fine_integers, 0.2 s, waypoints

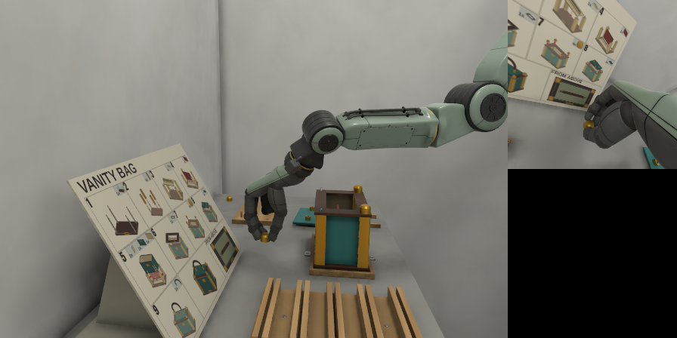R 690 307 73, 0 0 -100, 97 -23 0, 12, tips 19 39 148, 31 71 150, 8 70 149, -14 49 71. Base. Camera 389 1086 373, 38 -91 -18, -92 -39 -1
69000,30727,7305,24634,19484,62,1211,1908,3926,14846,3091,7128,15015,824,6967,14931,-1352,4921,7124,0,0,0

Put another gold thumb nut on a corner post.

68267,28905,9865,23715,20588,64,0,2101,5715,14349,2902,6184,14726,808,6336,14655,-1352,5020,6824,-11,0,4
